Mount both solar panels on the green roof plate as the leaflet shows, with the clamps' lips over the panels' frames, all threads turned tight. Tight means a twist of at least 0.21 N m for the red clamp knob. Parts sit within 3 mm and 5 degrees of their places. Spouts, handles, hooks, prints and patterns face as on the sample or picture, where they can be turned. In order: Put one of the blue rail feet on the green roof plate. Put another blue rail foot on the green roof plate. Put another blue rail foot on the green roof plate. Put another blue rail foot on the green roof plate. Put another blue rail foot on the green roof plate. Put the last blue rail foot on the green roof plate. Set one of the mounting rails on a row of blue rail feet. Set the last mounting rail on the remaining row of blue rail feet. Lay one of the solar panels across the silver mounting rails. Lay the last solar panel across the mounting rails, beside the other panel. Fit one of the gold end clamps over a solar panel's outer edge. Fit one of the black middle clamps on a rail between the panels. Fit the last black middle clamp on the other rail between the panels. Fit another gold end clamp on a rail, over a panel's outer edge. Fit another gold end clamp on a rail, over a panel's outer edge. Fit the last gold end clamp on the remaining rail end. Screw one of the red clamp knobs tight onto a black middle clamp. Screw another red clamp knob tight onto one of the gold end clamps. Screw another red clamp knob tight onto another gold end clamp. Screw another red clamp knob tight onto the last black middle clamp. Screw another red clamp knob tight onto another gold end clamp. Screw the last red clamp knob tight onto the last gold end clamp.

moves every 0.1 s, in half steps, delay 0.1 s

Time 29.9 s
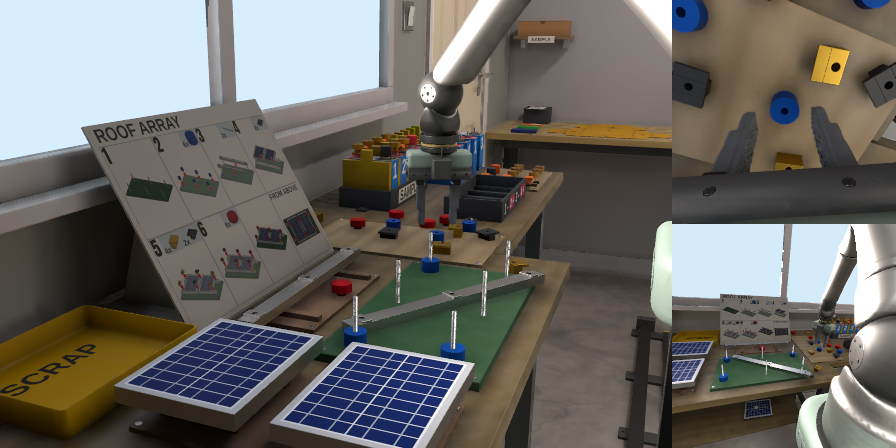C515 R544586569500600500600500502045e588461525

R500530500
R500526500
R500518500
hold
R500502500499500502500
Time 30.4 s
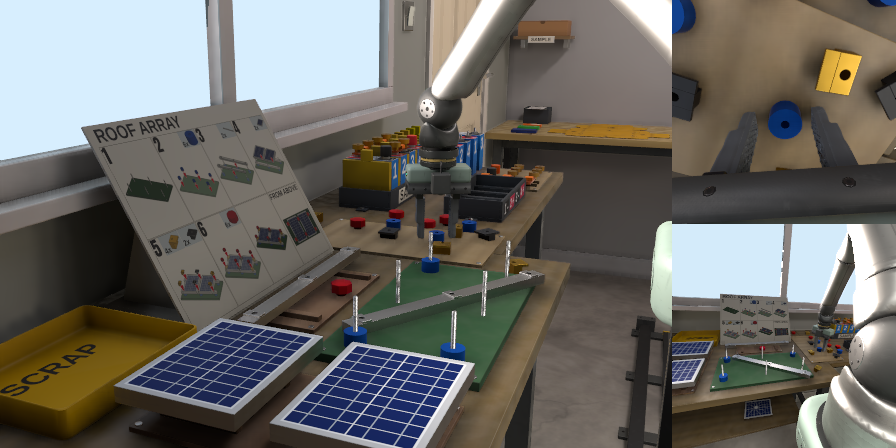C515 R544591569500600500600500502045e586464527

R500500500499500502460
R500500500500500500460
R500500500500500500460
R500500500500500500490
R500500500500500500490
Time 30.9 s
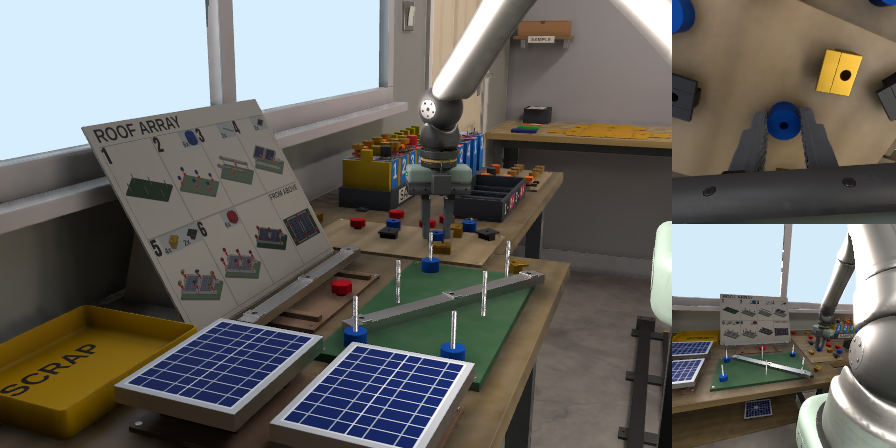C515 R544592569500600500600500502026e587464527

R498500499500500500490
R500500500
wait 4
R500488500
R497474495
R493460475
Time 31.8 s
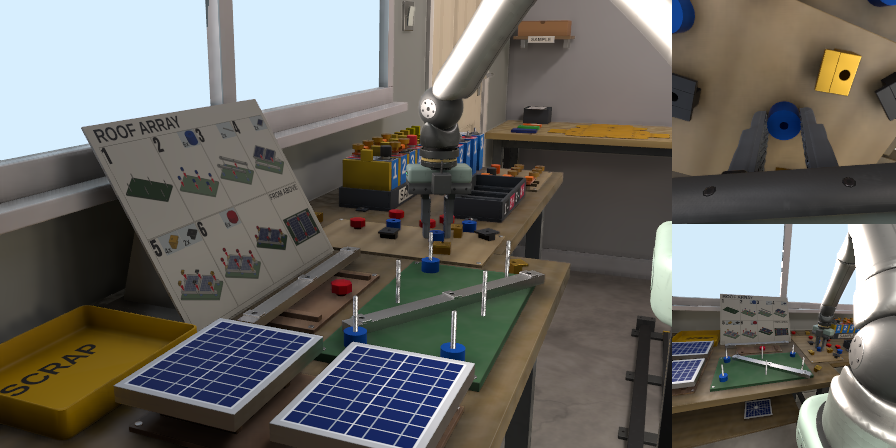C515 R544589568499600500600501502026e587463526

R486452452
R475452423
R469458403
R466462393
R464464391
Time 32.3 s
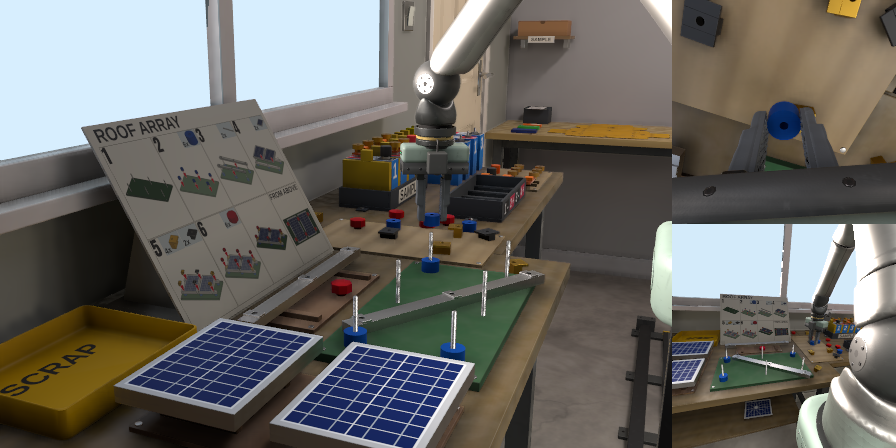C515 R538578550499600500600501502026e589452511

R465470389
R466474387
R464482386
R464492384
R462496384
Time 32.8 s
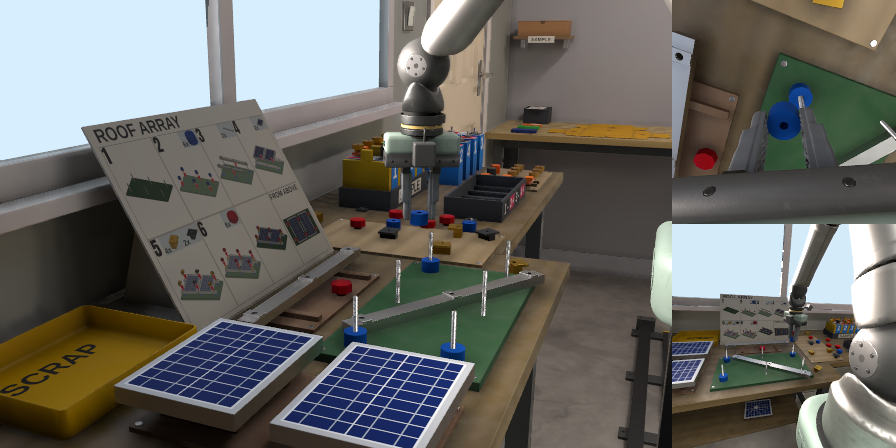C515 R529571519500600500600500502026e588447495

R464498386
R467502396
R471506410
R481508440
R490510470
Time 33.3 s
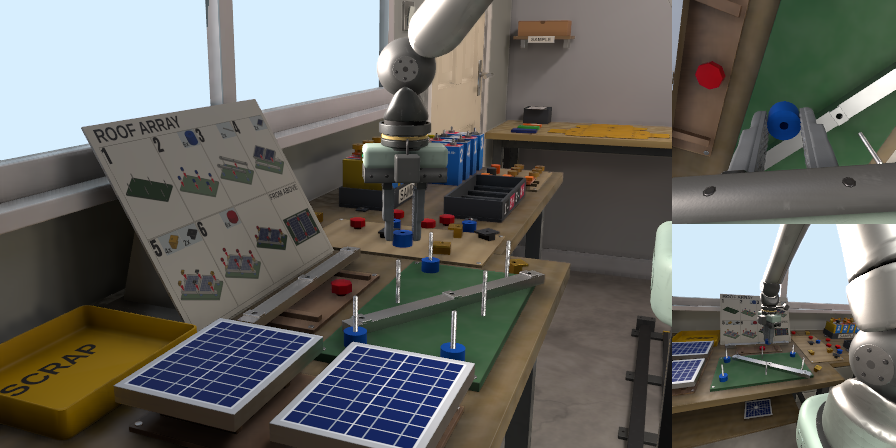C515 R521572490500600500600500502026e583448484

R497506491
hold
R500500500
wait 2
R500504500
R500510500
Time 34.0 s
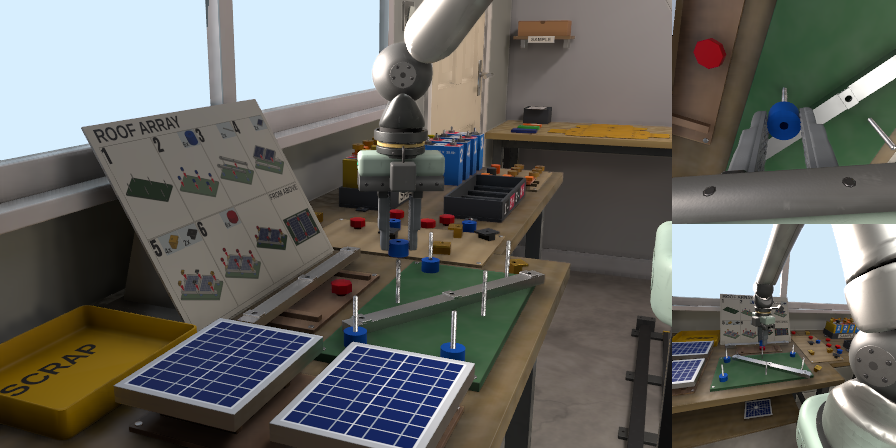C515 R520573488500600500600500502026e582448484

R500520500
R500528500
R500540500
R500550500
R500554500
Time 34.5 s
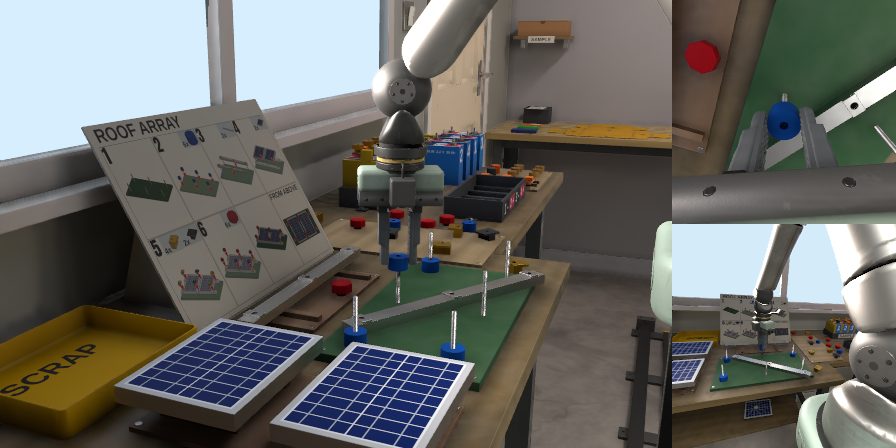C515 R520582488500600500600500502026e576452485

R501550498
R501536498
R500520500
hold
hold
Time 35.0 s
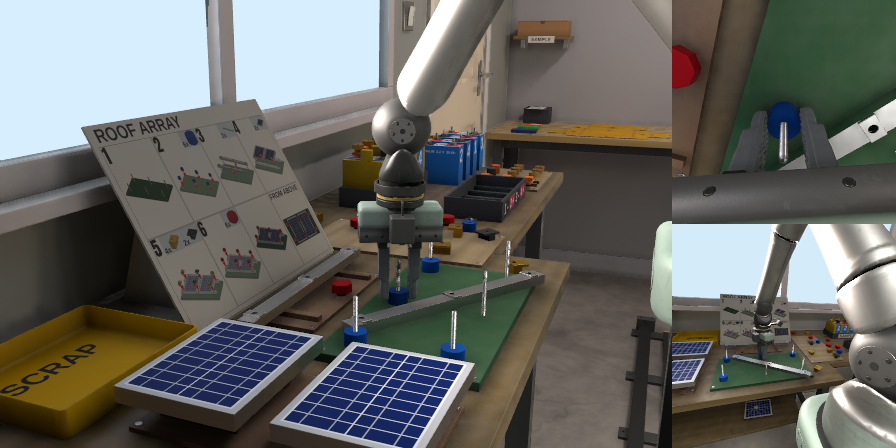C515 R520590488500600500600500502026e571456485

hold
hold
R499502502500500500519
hold
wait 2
R500492500
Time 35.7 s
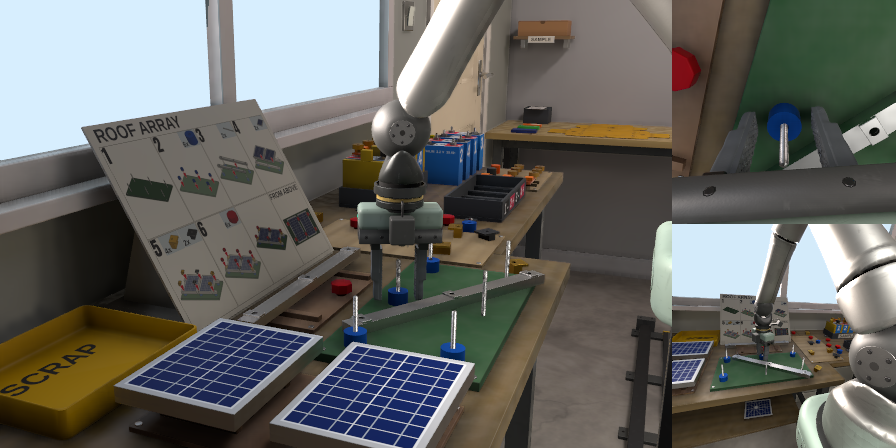C515 R520590488500600500600500502045e571456486

R500482500
R502470515
R504462541
R505464573
R508476603
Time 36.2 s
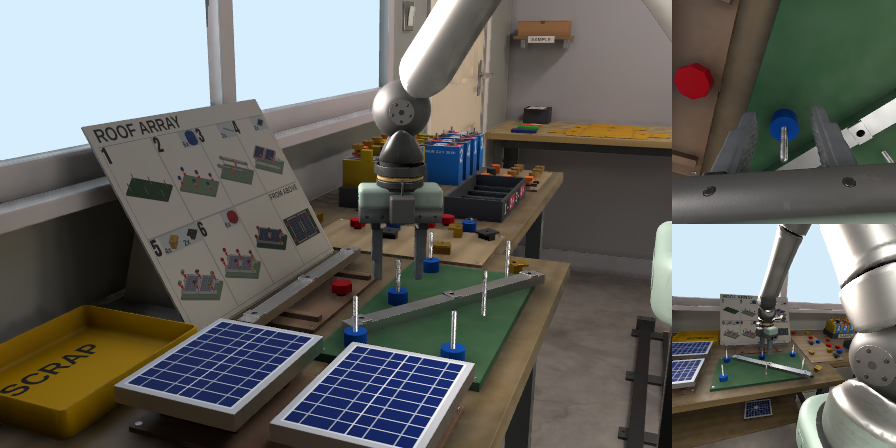C515 R521582497499600500600501502045e577453489

R509486622
R509488626
R509492626
R509498626
R509500626
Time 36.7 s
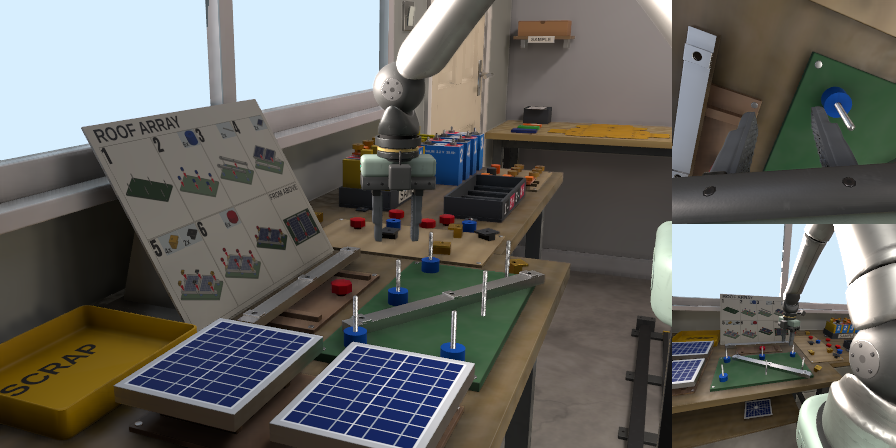C515 R523580531500600500600500502045e580456506

R509502626
R509502626
R509502628
R509502626
R509504626
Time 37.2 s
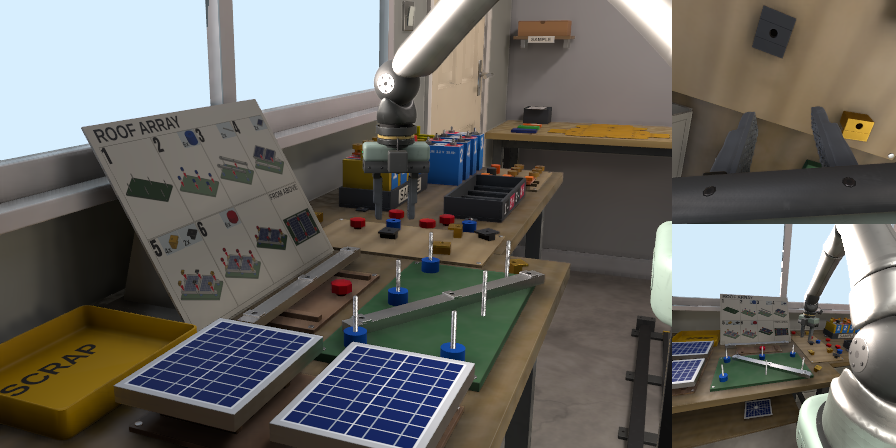C515 R525580566500600500600500502045e581465523

R508506617
R506512602
R504516575
R502520540
R500514515
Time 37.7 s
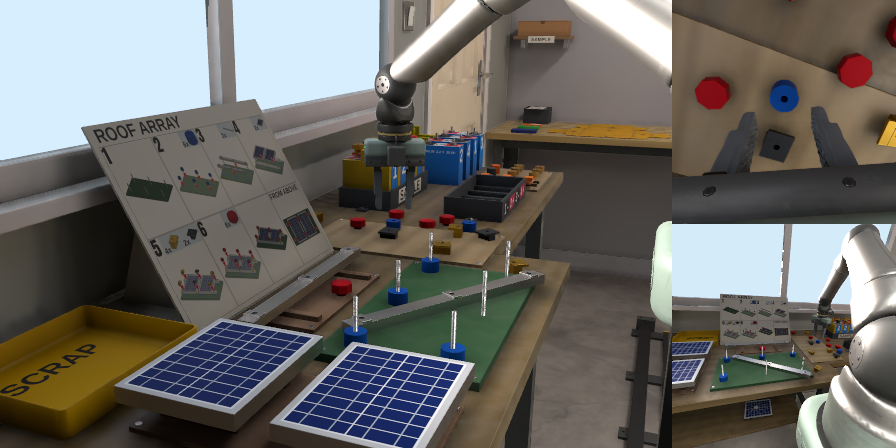C515 R526584590500600500600500502045e581478536

R501508504
hold
hold
hold
R500508500
R500518500
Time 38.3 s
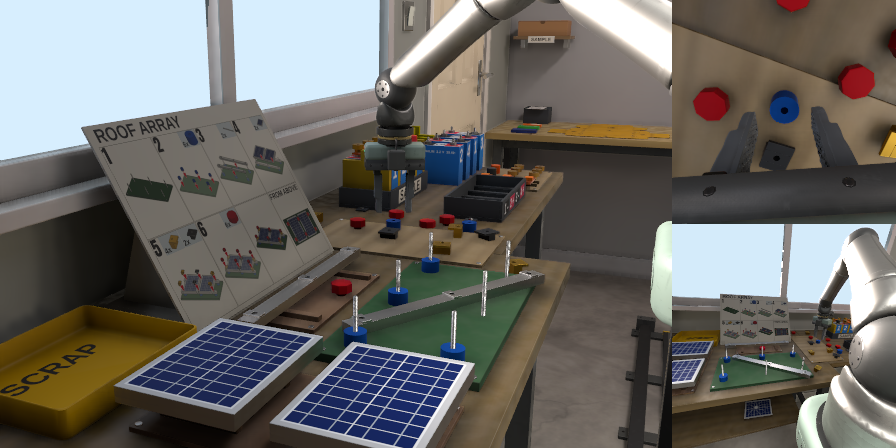C515 R526585591500600500600500502045e580479536

R500528500
R500530500
R500522500
R500512500
hold
